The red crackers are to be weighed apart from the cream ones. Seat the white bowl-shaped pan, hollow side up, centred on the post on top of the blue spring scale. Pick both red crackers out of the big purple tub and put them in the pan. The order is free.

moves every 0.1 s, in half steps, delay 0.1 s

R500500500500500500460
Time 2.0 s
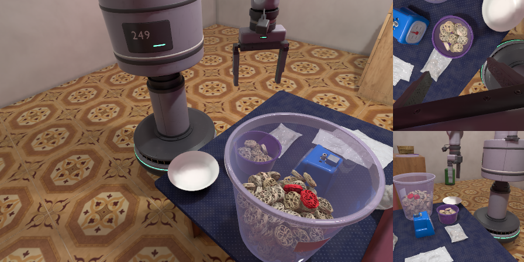C540 R538585407500600500400500501110e517441423

R491506493502500498500
R476516481504498496500
R460528467505498493500
R446538456507496491500
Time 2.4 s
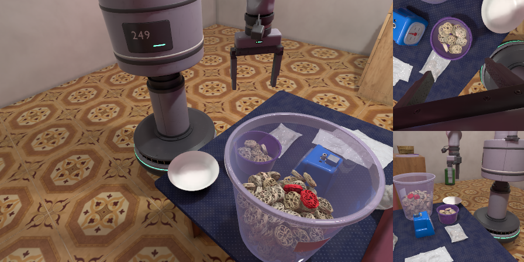C540 R534587404502600502400502500091e515443420

R434546449509496489500
R427548446507496487500
R425548448504494485500
R424548451504494485500
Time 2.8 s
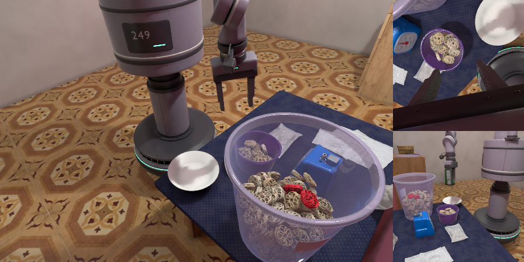C540 R517599392512599509401513497070e500454401

R420548453502496484500
R418546455498496482500
R417544460496496482500
R413544464494496483500
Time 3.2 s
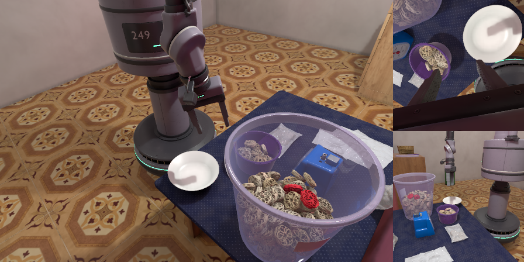C540 R499609382525596510404526494070e479465388

R412544468490496481500
R410542470488496481500
R408540475486498484500
R407540479482498484500
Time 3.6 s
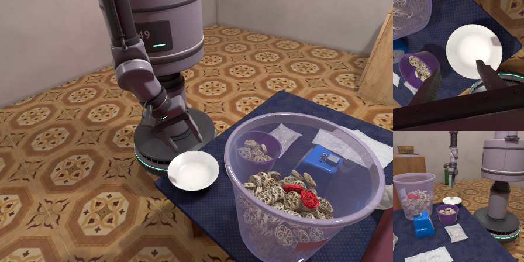C540 R482617377538593505408538490070e460474384

R405540483480498484500
R404540487478500486500
R403538493477502489500
R401536500475502491500
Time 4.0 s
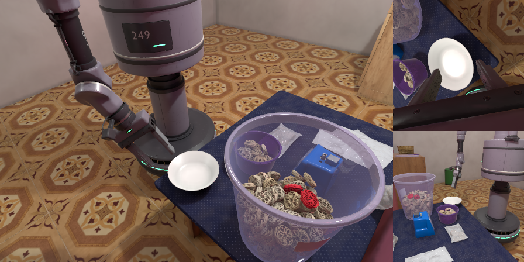C540 R461626374549587492413547483070e434486387

R402536504471502493500
R402534508469502496500
R403536512470504498500
R403538516470504500500
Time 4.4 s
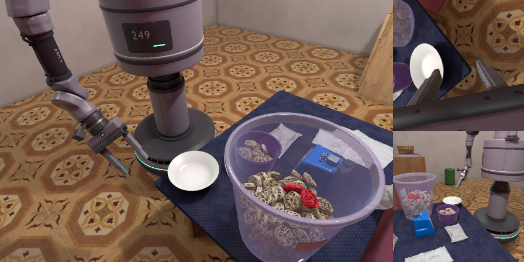C540 R440634375554580473416548474070e411499399

R421546515476504501500
R449558510484502502500
R474558503490502501500
R490548501
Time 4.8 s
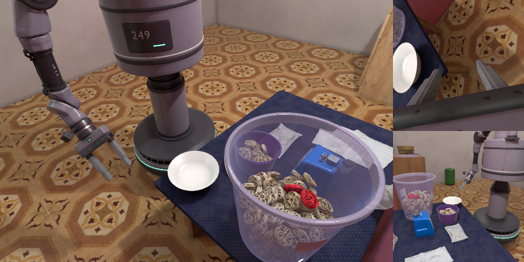C540 R425646377554574460416544468070e400518416

R498530500
R500512500
R500504500
hold
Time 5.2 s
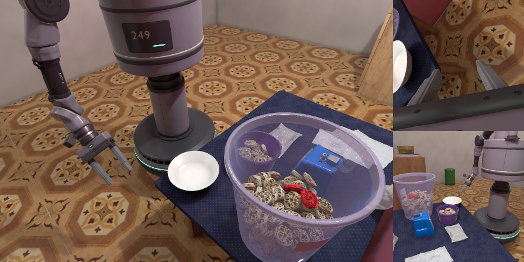C540 R424650377554574459416543468070e401522418

R502500500500500502466
R504500500504500504500
R510500501511500505500
R516498500519500506500
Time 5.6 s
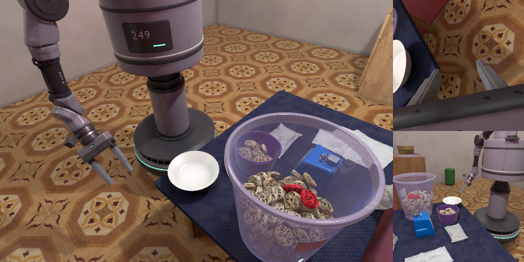C540 R425650378552576461415543469070e401521417

R524496501525500509500
R529498505532500512500
R531498506534500514500
R533496504534500514500
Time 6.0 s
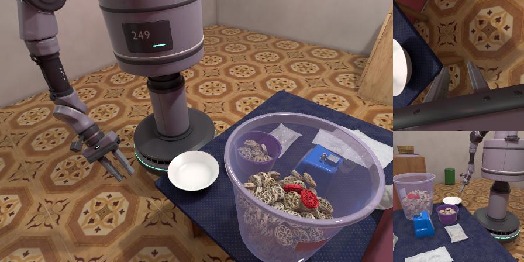C540 R430650378546586476411541478036e407514407

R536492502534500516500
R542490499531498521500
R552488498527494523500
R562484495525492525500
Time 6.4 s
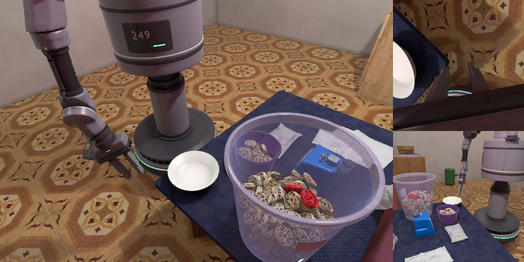C540 R439648378533594497406533487036e420507396

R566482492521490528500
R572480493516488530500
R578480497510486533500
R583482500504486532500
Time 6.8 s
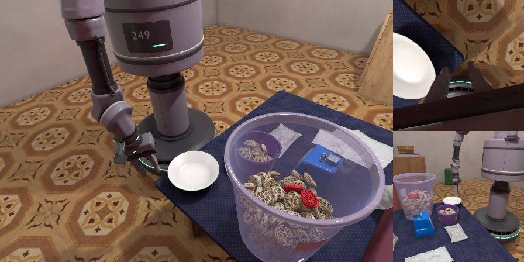C540 R454644377511599512403513482036e444500386

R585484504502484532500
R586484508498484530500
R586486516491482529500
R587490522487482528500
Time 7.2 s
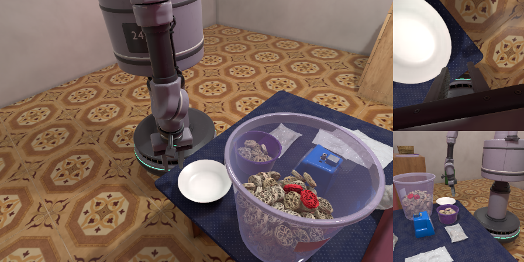C540 R473640378486598511405490470036e474496386

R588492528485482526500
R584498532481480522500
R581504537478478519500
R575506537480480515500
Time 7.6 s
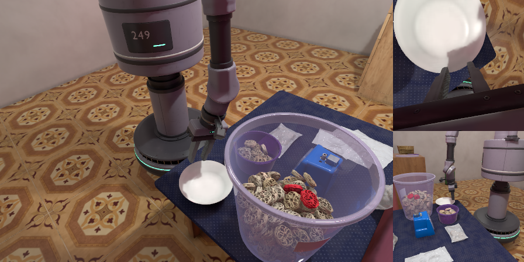C540 R492639385467594495415468459036e503496398

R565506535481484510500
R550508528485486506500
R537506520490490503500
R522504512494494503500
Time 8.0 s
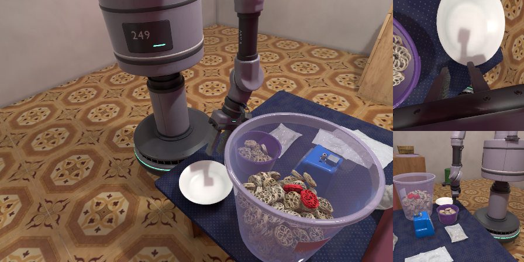C540 R504641392462590478423456454036e520500413

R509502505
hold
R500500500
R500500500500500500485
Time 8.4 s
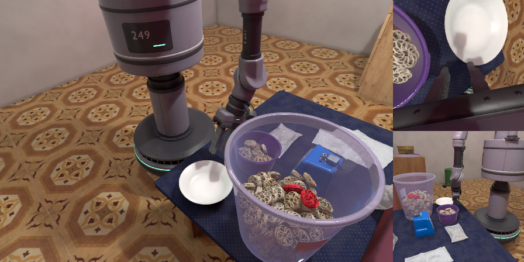C540 R507641393461589476424455454036e523502417

R505496489502500498500
R515492474504500496500
R523488459503498494500
R532486446505498491500
R528496448505498491500
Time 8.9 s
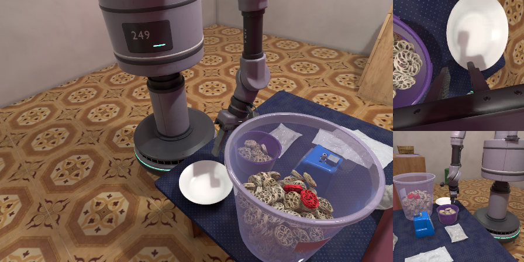C540 R509639388464591478423458452036e521500414

R520514463503498494500
R510528479
R503534488
R495536493
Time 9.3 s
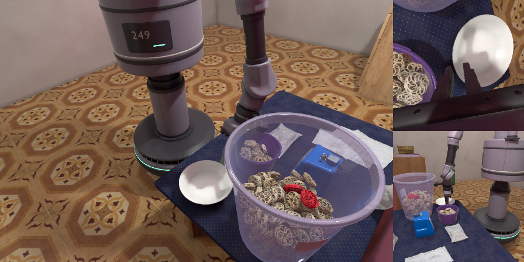C540 R514642379468593480422462450021e517503411

R491536495
R489532495
R491526495
R496516496
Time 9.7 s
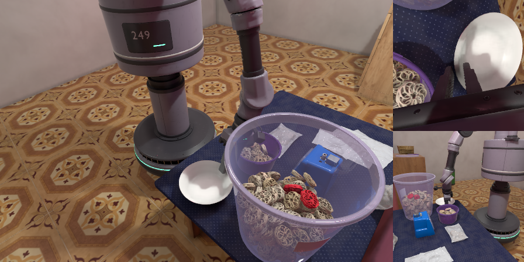C540 R512649378468593480422462450021e514511411

hold
hold
R500500500500500500479
hold
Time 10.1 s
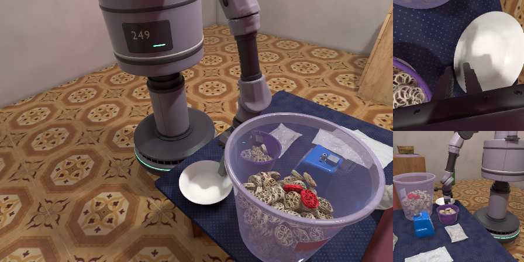C540 R511651377468593480422462450021e514514412

hold
hold
hold
hold
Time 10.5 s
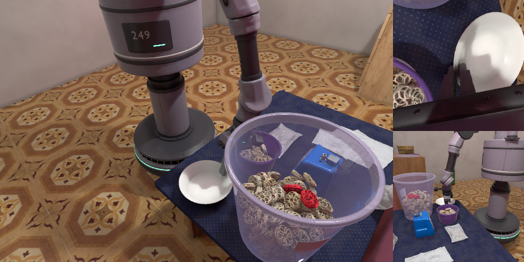C540 R511651377468592480422462450008e514514412

hold
R502492502498500500500
R504472504495498507500
R505448507492498515500
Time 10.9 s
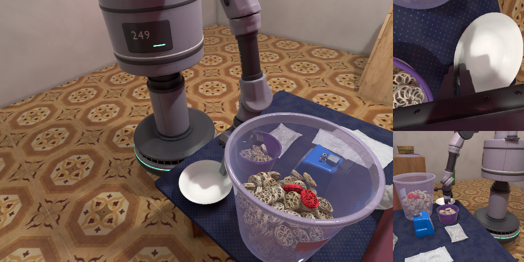C540 R511650377466592478423460451007e515513412

R505430511486498522500
R513418521483494524500
R524416535485486524500
R536432550488476518500
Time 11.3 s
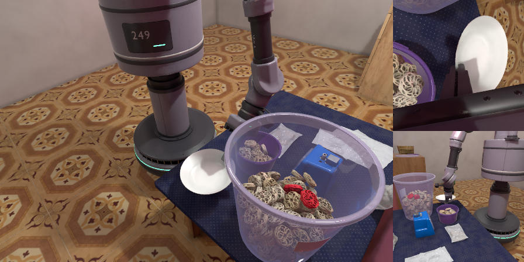C540 R513636380455584468431445453002e523504418

R543454559495468509500
R546466565498464504500
R548470567500464502500
R552472564500464502500
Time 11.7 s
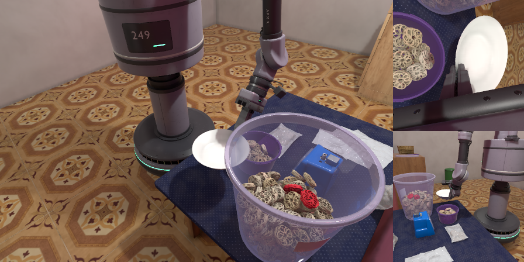C540 R522625392458578454447438443002e534494432

R553474556500464502500
R554476548500464500500
R557476540500464500500
R562478529500464500500
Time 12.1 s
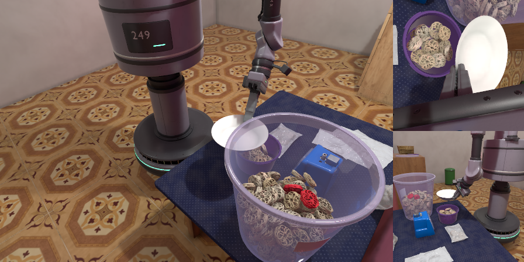C540 R534619405472578444465437430002e541487447

R565480519500464500500
R567482508500464500500
R569482502500462500500
R570482494500462500500
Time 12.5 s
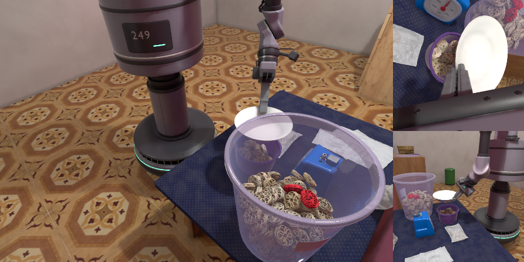C540 R548614409488578438486437423002e542482454

R569482484500464498500
R567480472500464498500
R566480460500464498500
R564478448500464498500
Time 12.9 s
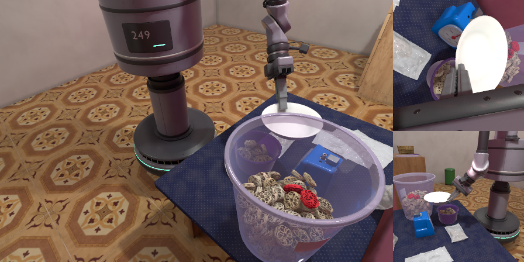C540 R565610405508578438510438422002e542478450

R563478438500462498500
R557478435498466500500
R547480434498472498500
R536482443500478498500
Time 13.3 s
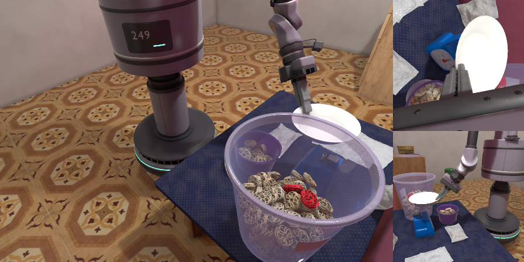C540 R576606394522578442528438427002e539476442

R527486457500482498500
R517492474500490498500
hold
hold
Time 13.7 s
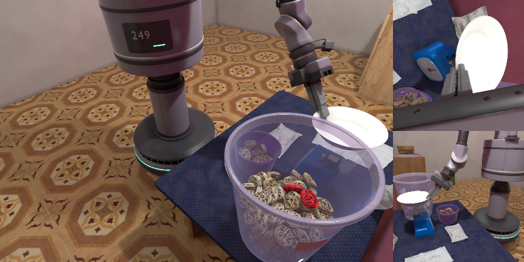C540 R583603385530578445537438431002e536475434

R500502498498500502500
R500514496499498508500
R501526494500498514500
R503538492500498518500
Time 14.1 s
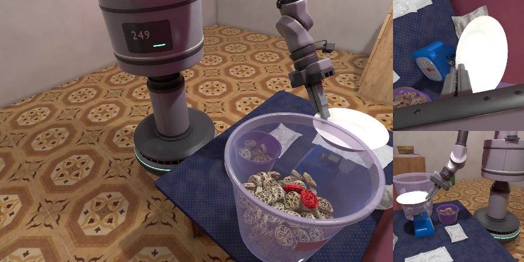C540 R583604384528579445539438432002e536477434

R503544492500498520500
R502540496502498516500
R502534500
R500524500500500502500
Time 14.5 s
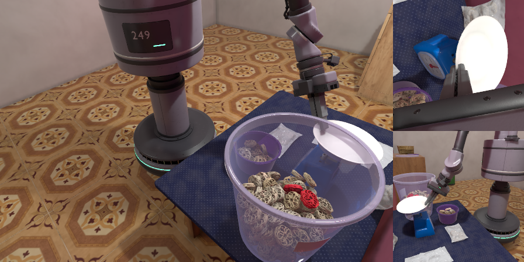C540 R583613382518582446548445432002e536487434

R500514500
R500506500
hold
R494504501
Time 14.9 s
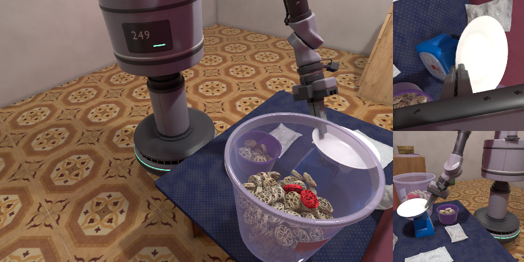C540 R583617382517582446549445432002e536491435

R492504501
R490504501
R490504499
R490508499500500496500
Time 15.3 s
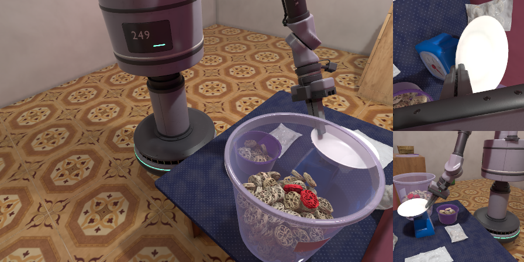C540 R582617382518582446549445432002e536490435

R490510499501502490500
R490512499503502488500
R490514501503502490500
R490516501501502490500
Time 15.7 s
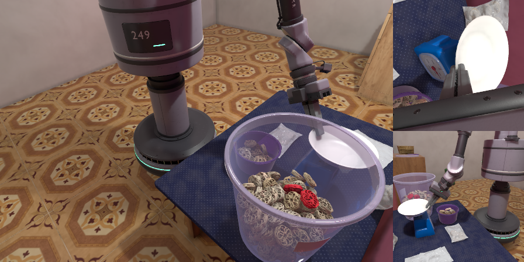C540 R581618382524580445544441433002e535490433

R490516501503500492500
R492514501504500496500
hold
R496508498
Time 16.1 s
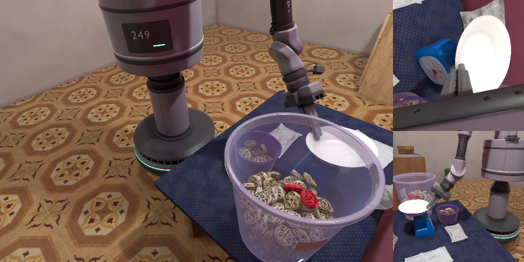C540 R581619383532577445539437433003e535492432

hold
hold
hold
hold
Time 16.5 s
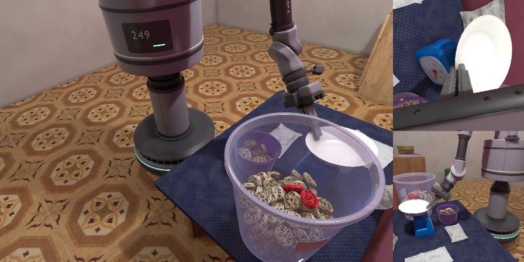C540 R581620383532577445539436433003e535492432

hold
hold
hold
R496504498
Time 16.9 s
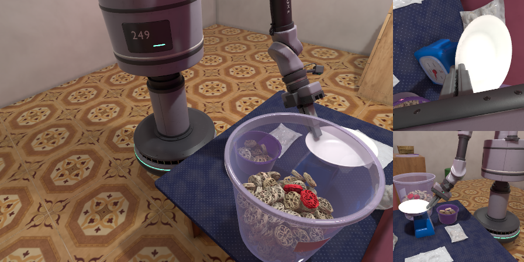C540 R581620383532577445539436433003e535492432

R498486500
R500464504501498508500
R499448506490488517500
R496440504477478527500
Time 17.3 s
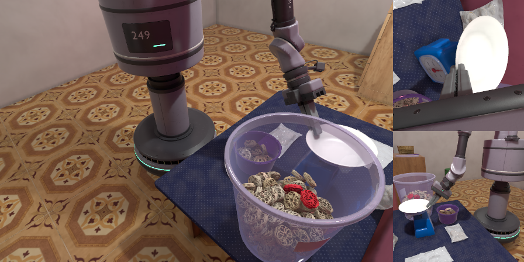C540 R581614383530578445543438435002e536485433

R494452503470470534500
R492464503465464540500
R492468501463464541500
R490470503461464541500
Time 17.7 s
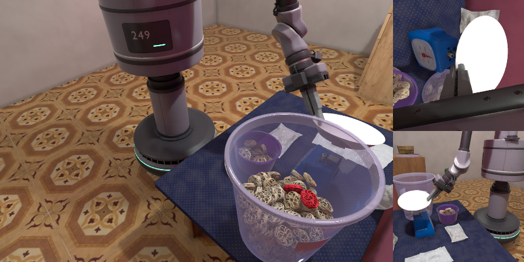C540 R579606384525573436568440458002e538481437

R490470503461462541500
R492468503463462541500
R492468503463466543500
R493468505461468547500
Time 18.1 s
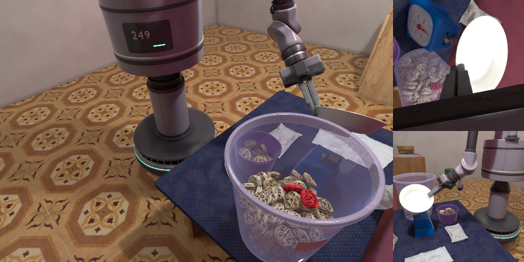C540 R577599385525561425591458496002e540481443

R491470505461470549500
R493468505464472551500
R493468505464476553500
R493468507464478553500
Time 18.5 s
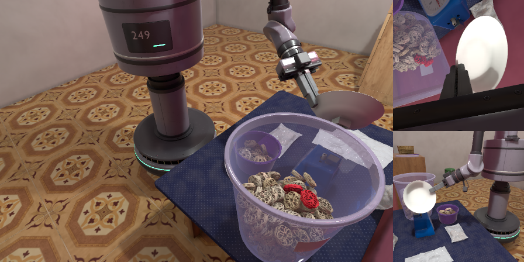C540 R576592386523549416597496525002e541482448

R493468507464480553500
R493470507464482553500
R493470507464484553500
R493468507466484552500
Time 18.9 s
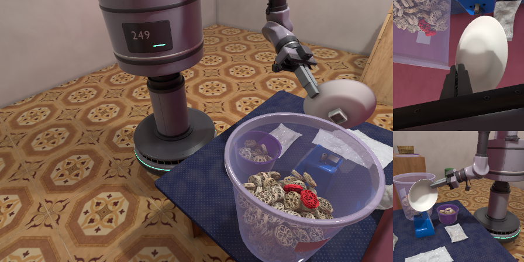C540 R574586387520535408584542534002e542484453

R495472507469484548500
R496478504474486539500
R496482504479490529500
R498488502484494520500
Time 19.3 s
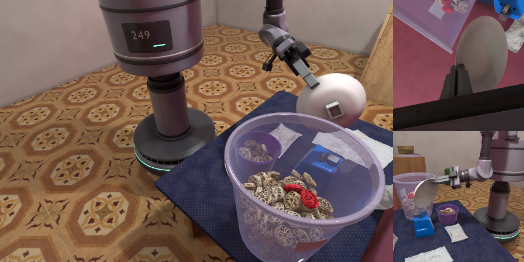C540 R573580389521522405559575530002e543487456

R500494502491496511500
hold
hold
hold
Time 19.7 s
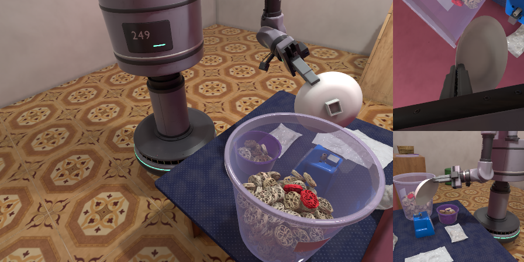C540 R572578389522517404551582526002e543488457

R500504498507504489500
R502508498514508478500
R504512496520512467500
R505514495525514459500
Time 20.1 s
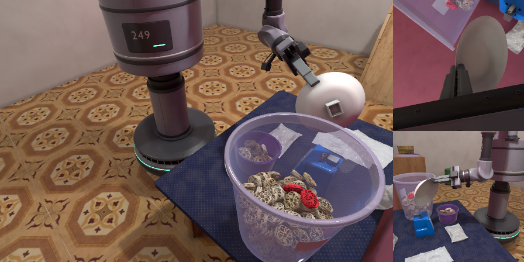C540 R573580389521521404561574529002e543488457

R505516495529516454500
R507518495533518452500
R507518495532518450500
R508518497532518450500
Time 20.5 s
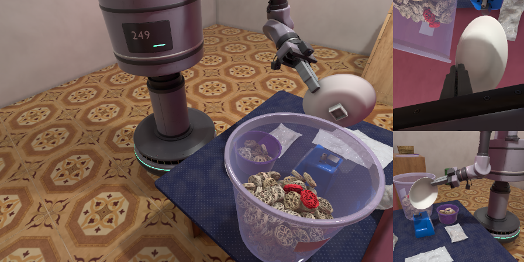C540 R574583388519535408585540533002e543483454

R510518497532518450500
R510518497532518450500
R507520495532520450500
R509518495532522450500
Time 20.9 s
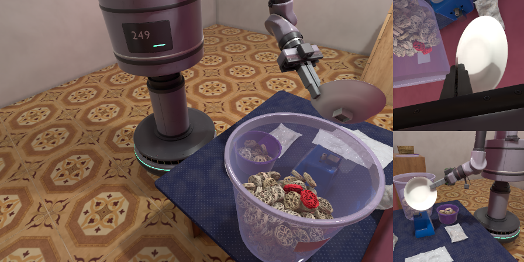C540 R576588387522548415597498524002e542478450

R510520497535524452500
R510522497535528454500
R509524495535532458500
R509524495535532460500
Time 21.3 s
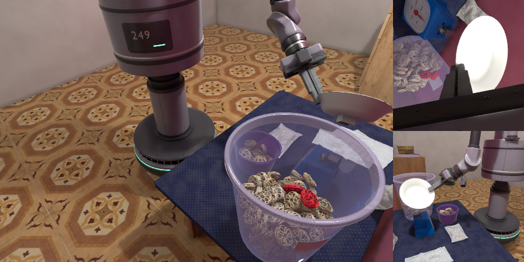C540 R578592386525559424592460499002e540475445

R509524495535534460500
R510524497536534462500
R510524497536534464500
R510522497534534464500
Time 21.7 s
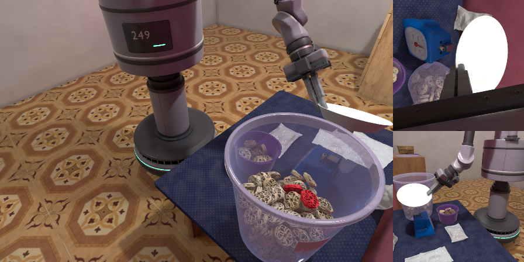C540 R580598385526571434571440464002e538475440

R508520497530530468500
R508518497525524473500
R506512497520518480500
R504508500514514486500
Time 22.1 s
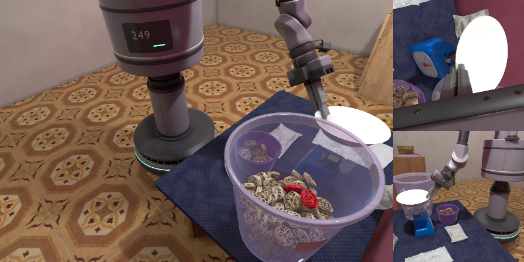C540 R582602384529577444546437438002e536475435

hold
R502502500502502498500
R500500500
hold
